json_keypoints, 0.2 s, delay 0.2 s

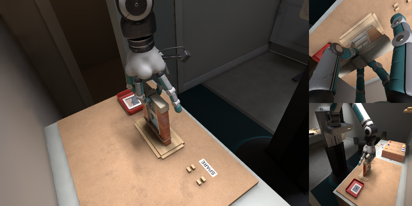R 662 -69 198, -1 0 -100, 98 21 -1, 24, tips 0 -22 145, 90 -29 145, 12 15 145, -12 16 145, -101 -33 140. Camera 747 347 551, -16 -72 -67, -94 31 -11
{"arm": {"points": [663.8, -68.4, 318.1, 640.6, -73.7, 198.4, 684.0, -64.2, 197.8], "thumb": [0.0, -21.7, 145.0], "index": [90.5, -29.3, 144.7], "middle": [11.6, 15.4, 145.0], "ring": [-11.6, 15.8, 144.8], "little": [-100.5, -32.9, 139.5]}}

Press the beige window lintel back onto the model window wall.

{"arm": {"points": [662.3, -67.7, 304.1, 646.1, -71.4, 184.3, 674.7, -65.1, 183.8], "thumb": [0.0, 13.4, 117.9], "index": [88.9, -28.9, 144.9], "middle": [-8.1, -10.9, 122.0], "ring": [8.0, -10.5, 121.9], "little": [-95.0, -30.9, 143.0]}}
